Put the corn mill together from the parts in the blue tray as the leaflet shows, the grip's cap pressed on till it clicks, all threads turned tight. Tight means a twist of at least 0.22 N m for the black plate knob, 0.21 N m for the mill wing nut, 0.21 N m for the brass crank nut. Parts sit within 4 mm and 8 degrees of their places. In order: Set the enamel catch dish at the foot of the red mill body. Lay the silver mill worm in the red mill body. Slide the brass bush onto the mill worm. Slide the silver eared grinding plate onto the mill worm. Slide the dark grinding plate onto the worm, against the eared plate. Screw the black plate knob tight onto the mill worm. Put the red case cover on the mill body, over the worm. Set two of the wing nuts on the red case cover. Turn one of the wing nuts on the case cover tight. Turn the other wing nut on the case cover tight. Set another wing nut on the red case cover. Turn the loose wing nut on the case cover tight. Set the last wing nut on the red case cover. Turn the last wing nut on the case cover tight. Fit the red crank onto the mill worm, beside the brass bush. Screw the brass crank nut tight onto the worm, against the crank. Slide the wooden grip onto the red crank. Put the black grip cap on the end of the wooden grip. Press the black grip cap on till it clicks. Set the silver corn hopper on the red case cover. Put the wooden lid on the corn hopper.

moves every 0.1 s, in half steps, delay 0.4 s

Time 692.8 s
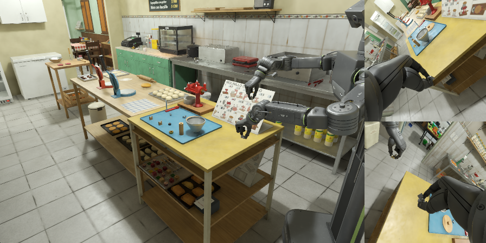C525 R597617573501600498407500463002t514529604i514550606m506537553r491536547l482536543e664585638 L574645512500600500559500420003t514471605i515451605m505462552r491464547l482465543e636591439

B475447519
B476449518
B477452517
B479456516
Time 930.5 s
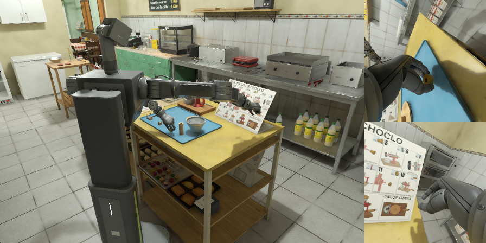C525 R610653599524589539595470510004t512527605i513552605m505537562r492534555l482533550e543590519 L476681612526593528428499569023t513479605i520445605m505444605r492466548l482466543e382605617

Lr500499500
hold
hold
L497488492
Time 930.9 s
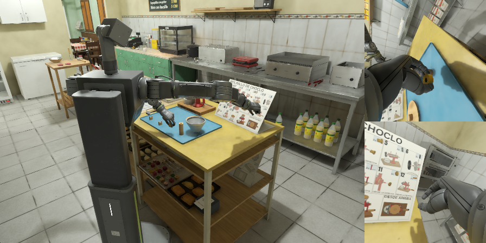C525 R610653599524589539595470510004t512527605i513552605m505537562r492534555l482533550e543590519 L476675611526593528428499569022t513479604i520445605m505444605r491465547l482465543e382602618

L495476485
L492456468
L487436452e503432508
L485414437e505410507
L483402427e503402503
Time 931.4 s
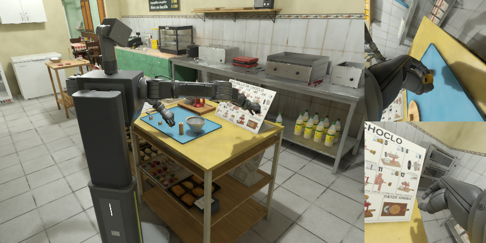C525 R610653599524589539595470510004t512527605i513552605m505537562r492534555l482533550e543590519 L476674611526593527428500569022t513478604i520444605m505443605r492464547l482465543e382601618

L483402427e501410499
L483412433e497430497
L487432447e498450496
L490452464e501468496
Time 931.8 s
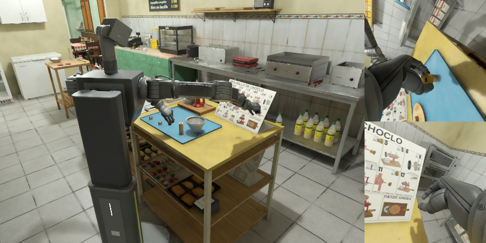C525 R610653599524589539595470510004t512527605i513552605m505537562r492534555l482533550e543590519 L474665605526592528428499569022t513478604i520444605m505443605r492464547l482465543e382591620

L495472479e503482497
hold
hold
L496498496
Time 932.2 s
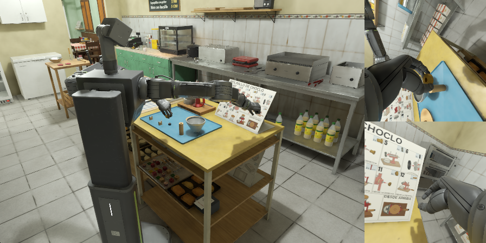C525 R610653598524589539595470510004t512527605i513552605m505537562r492534555l482533550e543590519 L472649593526592528428499569022t513478604i520444605m505443605r492464547l482465543e381576619

hold
hold
B498499500
B494495502
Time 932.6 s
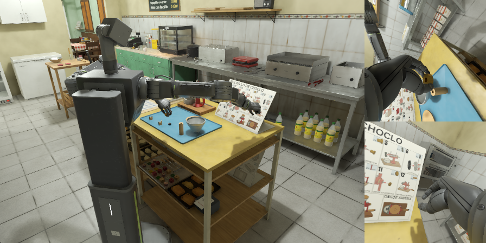C525 R610653599524589539595470510004t512527605i513552605m505537562r492534555l482533550e543590519 L472647592526593528428500569022t513478604i520444605m505443605r492464547l482465543e381575619

B487490504
B479485506
B473480508
B467475510
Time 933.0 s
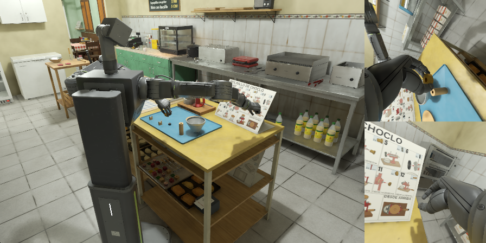C525 R610653598524589539595470510004t512527605i513552605m505537562r492534555l482533550e543590518 L472647591526593527428500569022t513478604i520444605m505443605r492464547l482465543e381575618

B461471511
B456467512
Lt501487496i499507498 B453464514
Lt501489498i499506499m500506498 B450461515
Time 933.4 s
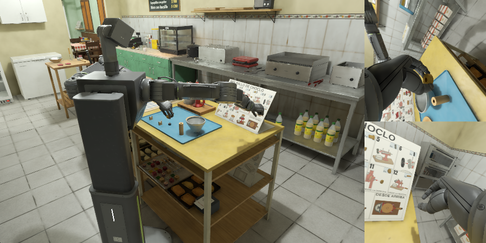C525 R614653591523589540595470512004t512527605i513552605m505537562r492534555l482533550e547590511 L476647581525593528426500568022t513478604i520444605m505443605r492464547l482465543e384575609

B447460515
B445459516
Lt501488497 B445458516
Lt501486496 B445458516
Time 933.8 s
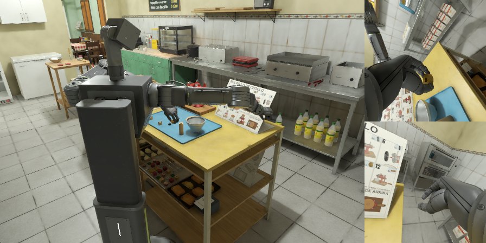C525 R623653575521589541594470516004t512527605i513552605m505537562r492534555l482533550e561590491 L485647559524593529423500564022t513479604i520444606m505443605r492464547l482465543e393575580

Lt501485496i499507498m500507497 B446459516
Lt501484496i499508498m500508497 B449461515
Lt501489497i499506498m500506498 B452463514
B455466513
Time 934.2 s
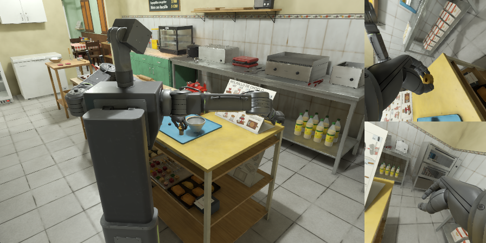C525 R632653560519589542593470520004t512527605i513552605m505537562r492534555l482533550e572590476 L495647538523593530421500561023t513479605i520444606m505443605r492464547l482465543e401575559

Lt501488497 B460470512
B466474510
B471478508
B477483507
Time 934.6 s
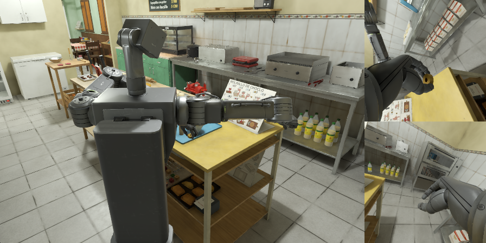C525 R642653545517589542592470524004t512527605i513552605m505537562r492534555l482533550e586590459 L507647517521593531418499557022t513479605i520445606m505444605r492464547l482465543e411575533

B484488505
Lt501485496i499507498m500507497 B492494503
Lt501483495i499508498m500508497 B498498501
Lt501486496i500507498m500507497 B500498501
